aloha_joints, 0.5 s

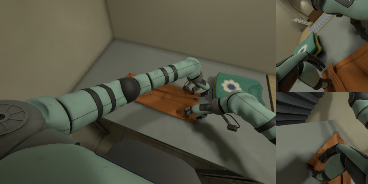R joints 40 49 -52 104 103 -71 -30, 390 -117 24, 0 0 -100, -9 100 0, 32, tips 12 17 105, 17 61 106, 4 62 105. L joints 61 -1 -39 46 78 -69 -23, 525 -120 24, 0 0 -100, -21 98 0, 32, tips 13 -17 104, 18 -61 105, 4 -61 105. Torso joints 276. Base. Head 22 53. Camera 108 27 589, 48 23 -85, 38 -92 -4
[1.068, -0.022, -0.684, 0.799, 1.364, -1.197, -0.394, 0.39, 0.013, -0.017, 0.104, 0.018, -0.061, 0.105, 0.004, -0.061, 0.105, 0.698, 0.848, -0.903, 1.810, 1.801, -1.235, -0.515, 0.39, 0.012, 0.017, 0.105, 0.017, 0.061, 0.106, 0.004, 0.062, 0.105, 0.276, 0.000, 0.000, 0.000, 0.391, 0.929]

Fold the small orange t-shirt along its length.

[1.090, -0.009, -0.753, 0.771, 1.419, -1.146, -0.410, 0.39, 0.013, -0.017, 0.105, 0.018, -0.061, 0.105, 0.004, -0.062, 0.105, 0.691, 0.844, -0.903, 1.800, 1.797, -1.230, -0.527, 0.40, 0.012, 0.017, 0.105, 0.017, 0.061, 0.106, 0.004, 0.062, 0.105, 0.275, 0.000, 0.000, 0.000, 0.391, 0.929]
